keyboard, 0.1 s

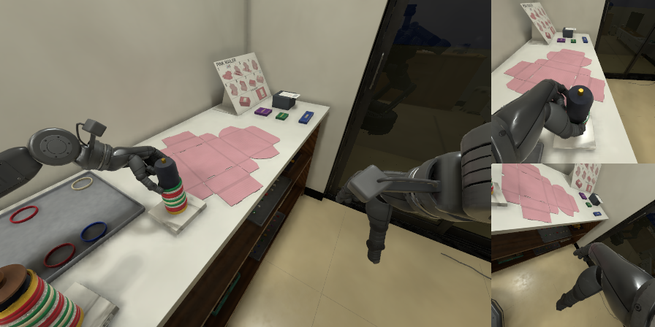R 193 289 215, 0 100 0, 0 0 100, 96, tips 15 -12 123, 21 106 124, 4 106 125, -13 107 122, -28 104 102. L -203 342 385, 60 78 -15, -24 0 -97, 37, tips 15 -11 125, 15 -83 125, 6 -44 69, -10 -41 61, -21 -40 55. Base. Camera 1266, 0 60 80, 100 0 0

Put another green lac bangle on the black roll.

L> x15 thumb 0 1 0
